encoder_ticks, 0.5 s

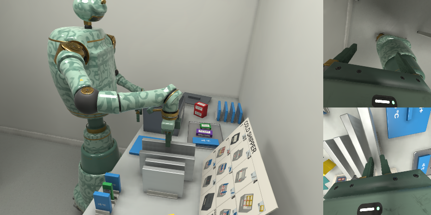R joints 62 56 -62 85 107 -109 -113, 487 -388 1010, 0 -1 -100, 10 99 -1, 20. L joints -10 36 -29 107 51 -93 62, 237 266 763, -1 0 -100, 0 -100 0, 110. Torso joints 441. Base. Camera 501 -1064 1498, -6 90 -44, 100 8 2
2748,2680,1340,3019,3270,806,757,20,1933,2454,1717,3269,2631,991,2754,110,441,0,0,2048

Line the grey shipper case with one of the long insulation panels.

2918,2630,1266,3079,3435,655,1153,17,1933,2454,1717,3269,2631,991,2754,110,441,0,0,2048
